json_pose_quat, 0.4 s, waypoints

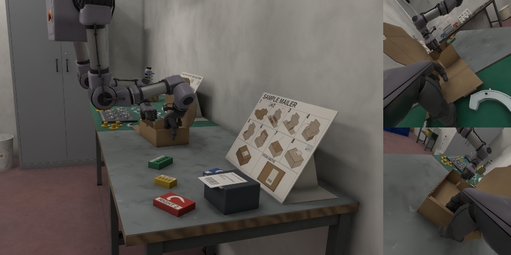R 370 -117 48, 3 1 -100, 0 100 1, 32, tips 15 23 124, 23 70 125, 5 70 125, -11 39 65, -27 37 59. L 390 245 9, -1 -28 -96, 1 96 -28, 35, tips 16 -12 110, 24 -79 113, 5 -43 74, -11 -40 66, -27 -37 60. Base. Camera -214 -1432 420, 45 86 -23, 89 -46 3
{"right": {"position": [0.370, -0.117, 0.048], "rotation": [0.015, 0.001, 1.000, 0.007], "gripper": 0.032, "thumb": [0.015, 0.023, 0.124], "index": [0.023, 0.070, 0.125], "middle": [0.005, 0.070, 0.125], "ring": [-0.011, 0.039, 0.065], "little": [-0.027, 0.037, 0.059]}, "left": {"position": [0.390, 0.245, 0.009], "rotation": [0.002, -0.004, -0.990, 0.141], "gripper": 0.035, "thumb": [0.016, -0.012, 0.110], "index": [0.024, -0.079, 0.113], "middle": [0.005, -0.043, 0.074], "ring": [-0.011, -0.040, 0.066], "little": [-0.027, -0.037, 0.060]}, "base": [0.000, 0.000, 0.000]}

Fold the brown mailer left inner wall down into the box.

{"right": {"position": [0.366, -0.118, 0.037], "rotation": [0.001, 0.001, 1.000, 0.005], "ring": [-0.011, 0.041, 0.073]}, "left": {"position": [0.388, 0.242, 0.017], "rotation": [0.003, -0.004, -0.980, 0.197], "gripper": 0.033, "thumb": [0.016, -0.012, 0.111], "little": [-0.027, -0.038, 0.060]}}
